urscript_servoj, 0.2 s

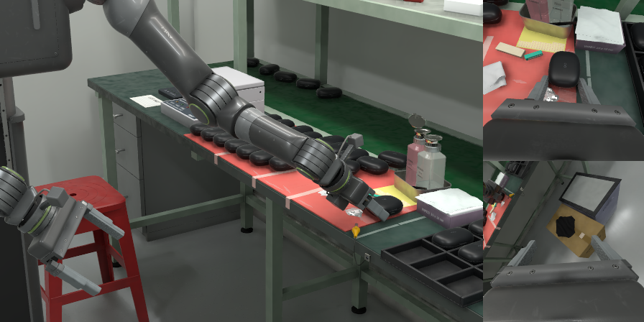R joints 21 -11 83 33 -80 153, 560 28 79, 26 70 -66, 64 -64 -43, 110. L joints 24 32 51 -17 -73 -93, 520 644 16, 1 73 -68, 100 -1 0, 59. Torso joints 735. Camera 1738 -387 708, -81 47 -35, 51 86 -1
servoj([0.3696, -0.2001, 1.4452, 0.5709, -1.3904, 2.6723]) # right
rq_move(0) # right
servoj([0.4237, 0.5598, 0.8964, -0.2986, -1.2679, -1.6232]) # left
rq_move(117) # left
set_torso([0.735])

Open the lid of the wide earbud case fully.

servoj([0.3808, -0.1930, 1.4383, 0.5823, -1.3969, 2.6651]) # right
servoj([0.4182, 0.5661, 0.9250, -0.2918, -1.2904, -1.6325]) # left
rq_move(160) # left
